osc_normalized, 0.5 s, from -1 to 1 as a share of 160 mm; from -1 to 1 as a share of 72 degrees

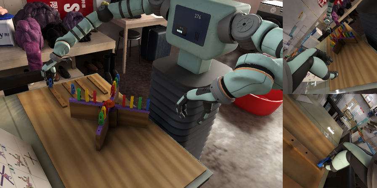R 552 -495 73, 0 0 -100, 100 -2 0, 7, tips 13 25 105, 13 52 106, 5 37 62. L 417 336 341, 0 -1 -100, -34 94 -1, 31, tips 12 -18 104, 18 -61 105, 4 -62 105. Base. Camera 831 577 703, -56 -62 -55, -78 62 9

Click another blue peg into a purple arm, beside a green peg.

[0.001, -0.002, -0.011, 0.000, 0.000, 0.000, 1.00, 0.005, 0.062, -0.026, 0.008, -0.059, -0.027, 0.002, -0.001, -0.016, 0.000, 0.000, 0.000, 0.000, 0.000, 0.000, 0.23, 0.000, 0.000, 0.000, 0.000, 0.000, 0.000, 0.000, 0.000, 0.000, 0.000, 0.000, 0.000]
